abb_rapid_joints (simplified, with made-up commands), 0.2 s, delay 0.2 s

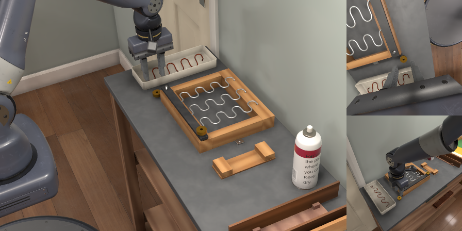R joints -13 39 86 0 55 -76, 512 102 79, 0 0 -100, -100 3 0, 35. Torso joints 358. Camera 44 -1121 985, 30 72 -63, 90 -44 -7
MoveAbsJ [-12.6,38.8,86.4,0.1,54.5,-75.8], v10, fine, tool0;
g_MoveTo 34.8;
Set_torso [357.6];

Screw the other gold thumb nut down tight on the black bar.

MoveAbsJ [-12.5,44.5,87.5,0.1,47.8,-74.4], v150, fine, tool0;
